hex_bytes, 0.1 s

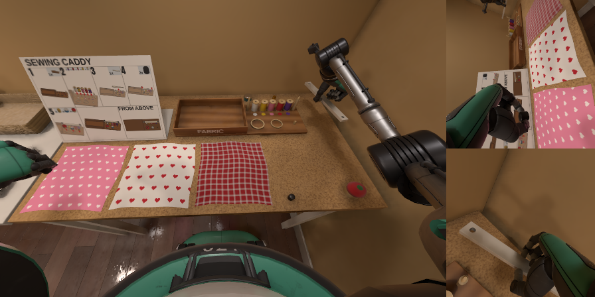R 411 391 505, 0 100 0, 98 0 21, 12, tips 18 28 106, 18 65 108, 6 45 63, -10 43 56, -22 42 51. L -442 331 166, -35 82 45, -79 0 -61, 6, tips 15 -33 124, 15 -62 125, 7 -45 65, -10 -42 58, -22 -41 53. Base. Camera 1295, 0 82 57, 100 0 0

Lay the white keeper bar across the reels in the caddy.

82F7B17FA80B80175BFFF800800800800800800800800800800800800800800800800800800800800800FFF800800800800800800800800800800800800800800800800800800
